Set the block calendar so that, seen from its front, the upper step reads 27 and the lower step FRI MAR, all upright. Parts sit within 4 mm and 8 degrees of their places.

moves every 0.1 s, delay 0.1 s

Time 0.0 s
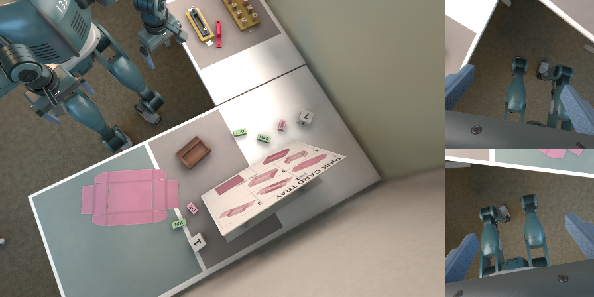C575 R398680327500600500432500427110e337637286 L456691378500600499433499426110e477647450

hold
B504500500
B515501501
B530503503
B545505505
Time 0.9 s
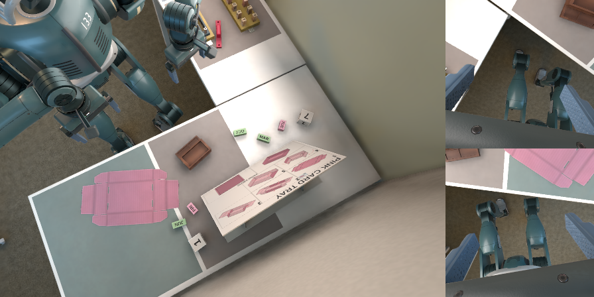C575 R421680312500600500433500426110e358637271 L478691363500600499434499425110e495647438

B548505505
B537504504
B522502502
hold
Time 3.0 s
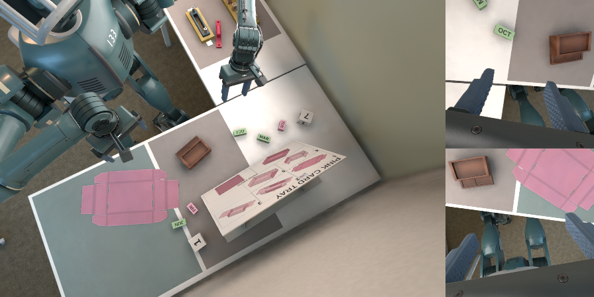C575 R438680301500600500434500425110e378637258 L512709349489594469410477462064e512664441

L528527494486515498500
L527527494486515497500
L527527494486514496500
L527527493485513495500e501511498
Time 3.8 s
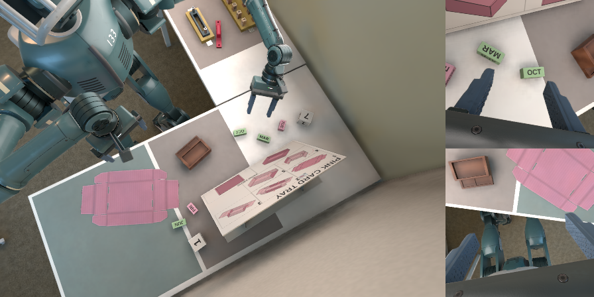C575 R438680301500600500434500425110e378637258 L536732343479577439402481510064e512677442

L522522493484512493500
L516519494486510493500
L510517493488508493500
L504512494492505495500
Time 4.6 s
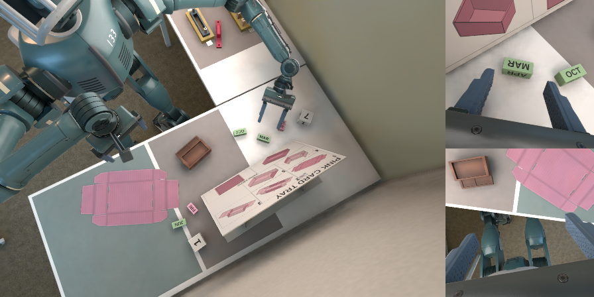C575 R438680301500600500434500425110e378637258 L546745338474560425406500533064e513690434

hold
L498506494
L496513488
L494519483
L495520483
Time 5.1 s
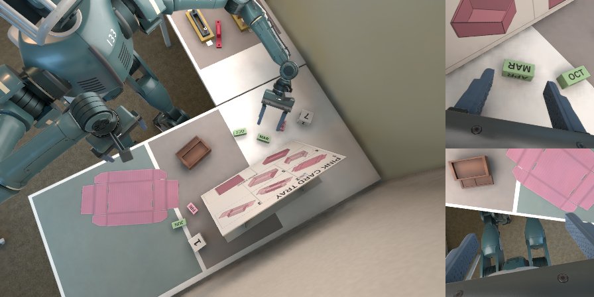C575 R438680301500600500434500425110e378637258 L545747336474560425406500533064e513691432

L496517485
L496513489
L498507495500499500500
L499502498e501498499
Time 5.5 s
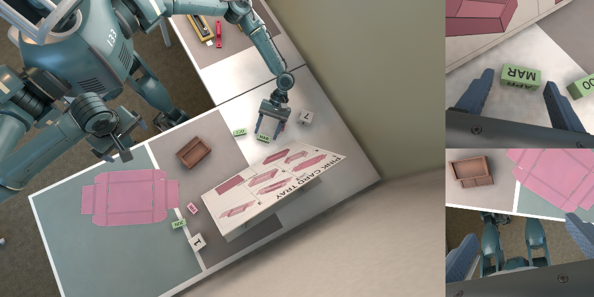C575 R438680301500600500434500425110e378637258 L543754330474560425406500533064e513695427

hold
L500500500500500500478
hold
L500500500
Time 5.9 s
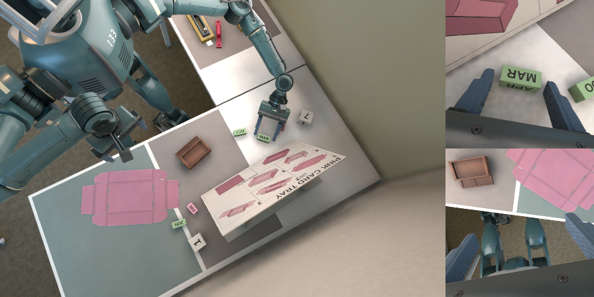C575 R438680301500600500434500425110e378637258 L543755329474560424405500532064e514695426

hold
hold
hold
hold
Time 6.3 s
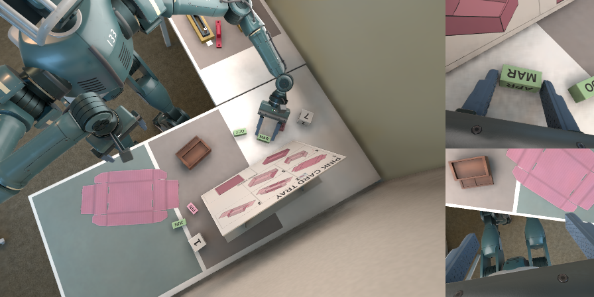C575 R438680301500600500434500425110e378637258 L543755329474560424405500532050e513695426

hold
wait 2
L500494500
L500486500
L499475500500502497500
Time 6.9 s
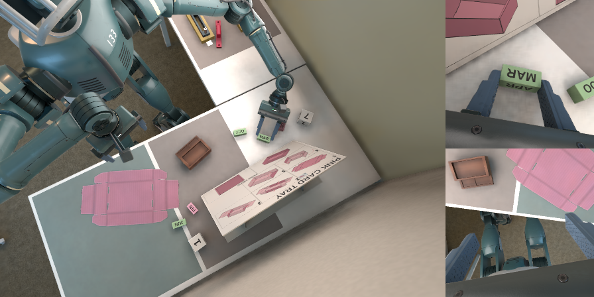C575 R438680301500600500434500425110e378637258 L543753329474560424405500532048e514695427

L496469499501505494500
L492470499502509491500
L487476498503512488500e503480504
L482482498504513485500
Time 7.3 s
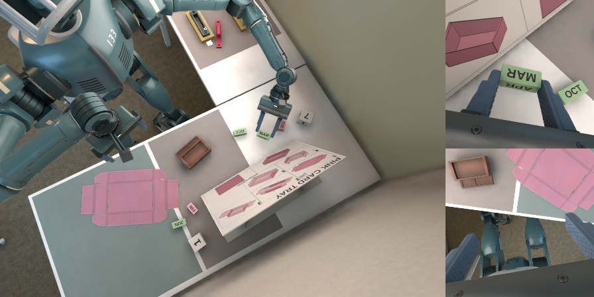C575 R438680301500600500434500425110e378637258 L541742329474564428409508541048e514689429

L478486497504513485500
L475487496503513485500
L474487496503514485500
L474487496503514485500
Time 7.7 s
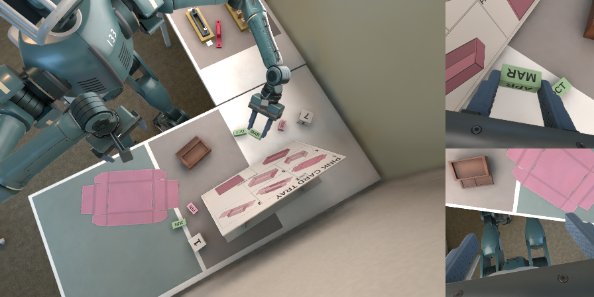C575 R438680301500600500434500425110e378637258 L531735327476573436422525557048e515682431

L474488496504513486500
L474488496503513486500
L474490496503514485500
L474493496504513485500
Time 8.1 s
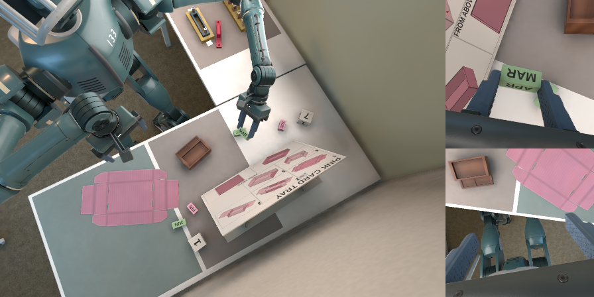C575 R438680301500600500434500425110e378637258 L520731326481581444441537572048e516677431

L474495495504513485500e503486490
L473497496503513485500e503487489
L474498496503513485500e503492488
L474499496504513485500e502492484
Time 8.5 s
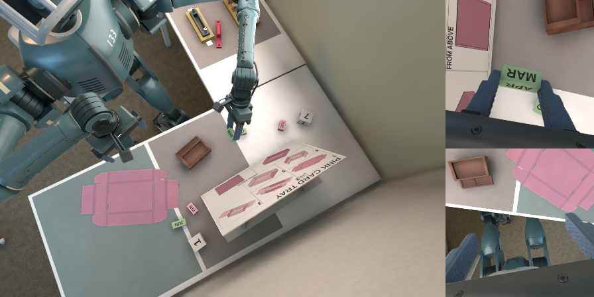C575 R438680301500600500434500425110e378637258 L509729324490586451465543583048e517672427

L474499495504514485500e503492483
L474499496503514485500e501493480
L473498496503513485500
L474501497504513485500
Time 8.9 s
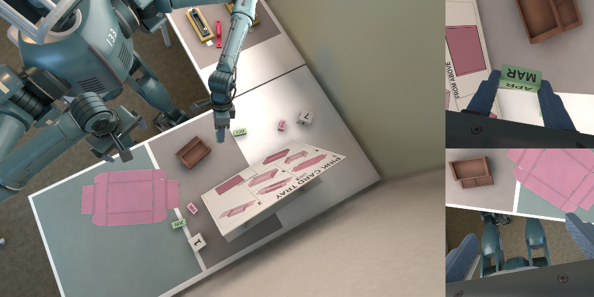C575 R438680301500600500434500425110e378637258 L498729323500590456492544590048e518669420

L474500495503513485500
L473505496503513486500
L473507496503513485500
L474509496504513485500
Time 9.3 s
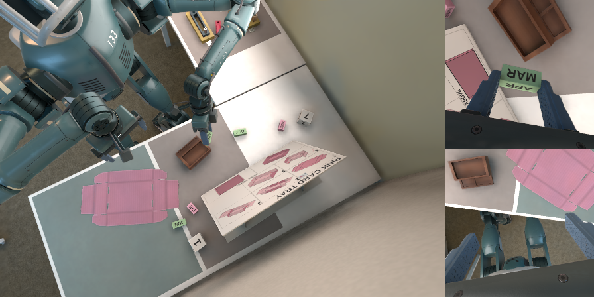C575 R438680301500600500434500425110e378638258 L487730321512591459518538591048e518667410

L474510495504514485500
L474511496504513485500
L473511496503513485500
L473511496503513485500
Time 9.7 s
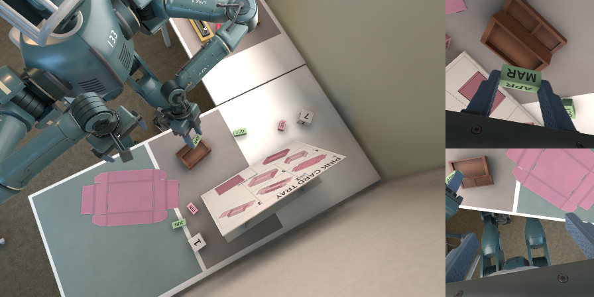C575 R438680301500600500434500425110e378638258 L476734320524589461542527587048e516666395

L474511496503514485500
L477513496503514485500
L482515496503513485500
L489518494503511486500
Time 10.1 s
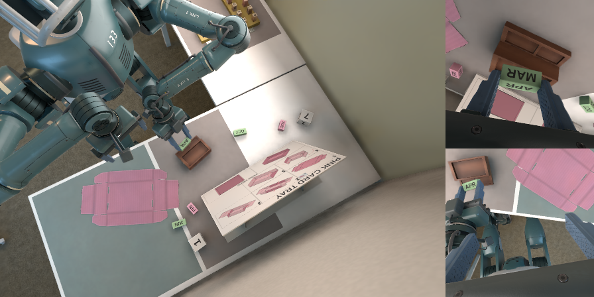C575 R438680301500600500434500425110e378638258 L466739318535584458563512577048e509666378

L495521493503510489500
L499519495502506493500
L501513497501502497500
hold
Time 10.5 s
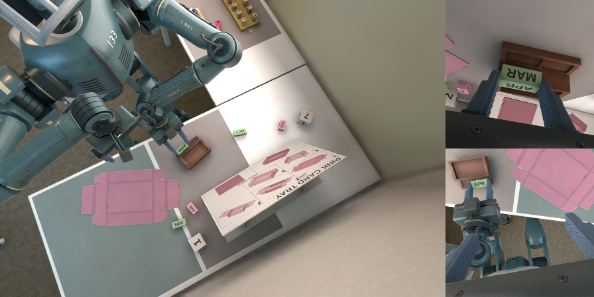C575 R438680301500600500434500425110e378638258 L464747316542580457572500569048e503669368

L501502500
hold
L500500500
hold
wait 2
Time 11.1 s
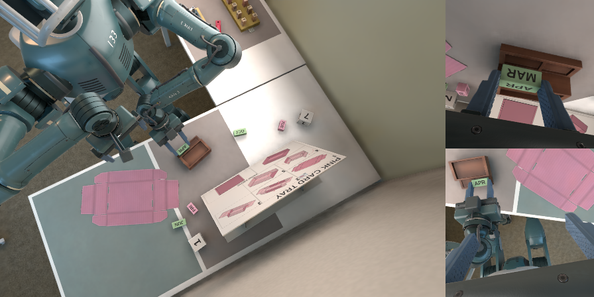C575 R438680301500600500434500425110e378638258 L464748315542580457572500569048e503670367

L499500500
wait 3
L501501500
L501503500500501500500
L501506500500501501500
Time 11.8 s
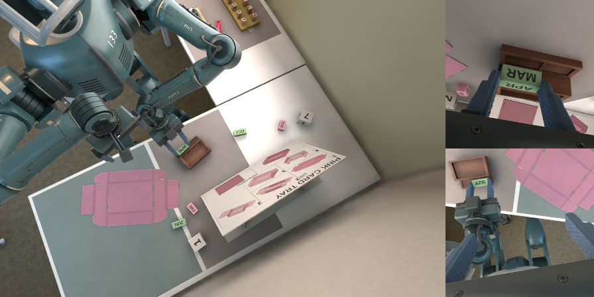C575 R438680301500600500434500425110e378638258 L464748315542580457572500569048e503670367

L501506500
L502506500
L501506500
L501506500
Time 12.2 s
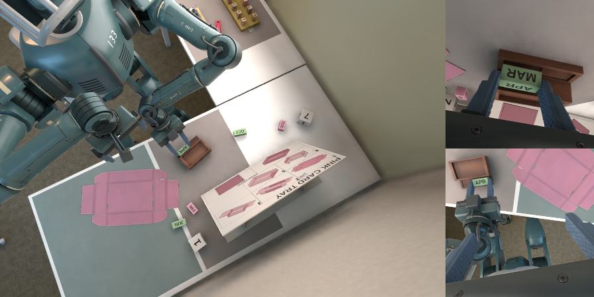C575 R438680301500600500434500425110e378638258 L465751315541580456573501569048e503672367

L500506500
L500504500
hold
hold
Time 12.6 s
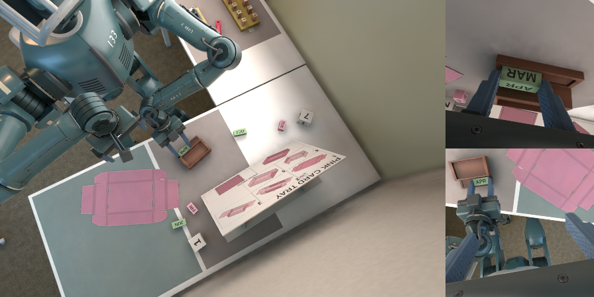C575 R438680301500600500434500425110e378638258 L465752315541580456572501569048e503673367

L500501500500500501510
hold
hold
hold
hold
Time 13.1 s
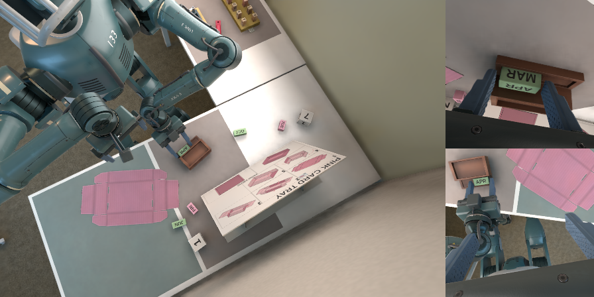C575 R438680301500600500434500425110e378638258 L465753315540581456572501569058e503673368

hold
L499494501
L498488502
L496478504
L495472504
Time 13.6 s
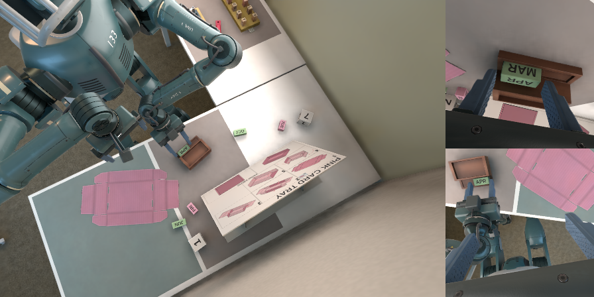C575 R438680301500600500434500425110e378638258 L464749316540581456573501569058e504672368

L496475504
L497483503
L499492502
hold
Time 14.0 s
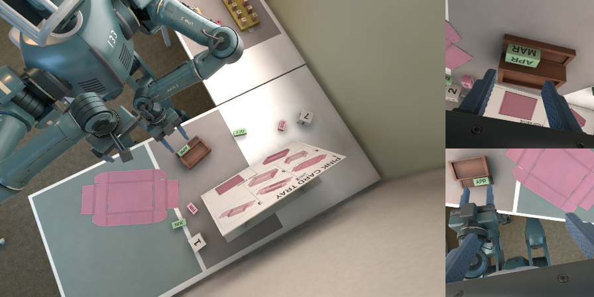C575 R438680301500600500434500425110e378638258 L463740317540581456573501569058e504666369

L500500500
hold
B499500499
B499501491
B500504477
B500507459
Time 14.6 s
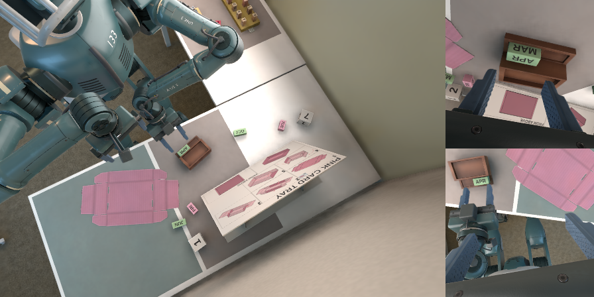C575 R437680301500600500434500425110e377638258 L462740317540581456573501568058e504666369

B500509445
B500510435
B500510430
B500511429
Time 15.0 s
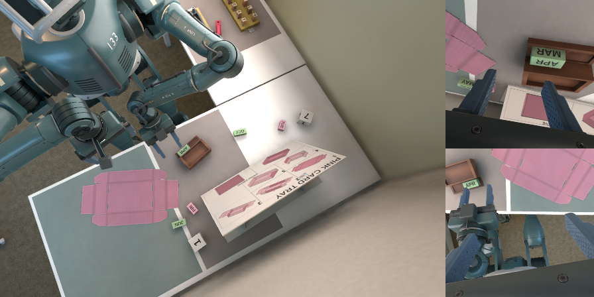C575 R428680298500600500424500435110e362638264 L455740311533581451582501557058e504666355

B500510434
B500509443
B500507455
B500505471
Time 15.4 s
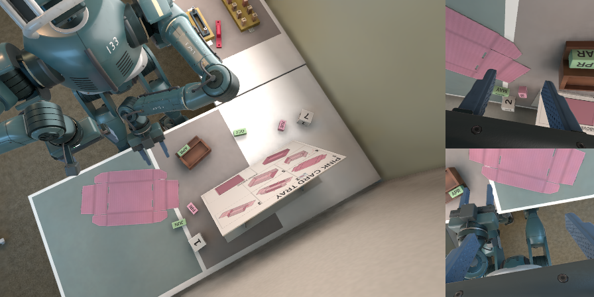C575 R415680296500600500413500451110e344638276 L444740303523581445591501540058e500666338

hold
hold
hold
hold
